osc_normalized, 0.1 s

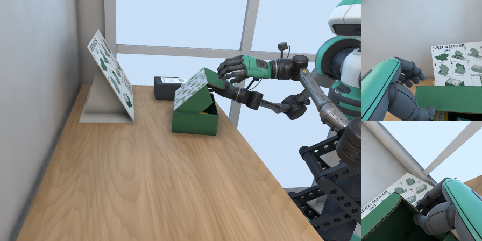R 625 -83 118, 89 45 4, 42 -86 28, 0, tips 15 38 124, 20 54 126, 4 52 126, -13 58 121, -28 49 109. L 552 98 205, 71 -34 -62, -70 -44 -56, 54, tips 15 -12 124, 22 -81 125, 4 -81 125, -13 -82 121, -28 -84 109. Base. Camera 651 1065 454, 4 -91 -41, -99 -8 8

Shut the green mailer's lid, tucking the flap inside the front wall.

[0.000, 0.000, 0.000, 0.000, 0.000, 0.000, 1.00, 0.000, 0.000, 0.000, 0.000, 0.000, 0.000, 0.000, 0.000, 0.000, 0.000, 0.000, 0.000, 0.000, 0.000, 0.000, 0.020, -0.041, 0.015, 0.076, 0.063, -0.051, -0.13, 0.000, 0.000, 0.000, 0.000, 0.000, 0.000, 0.000, 0.000, 0.000, 0.000, 0.000, 0.000, 0.000, 0.000, 0.000, 0.000, 0.000, 0.000]
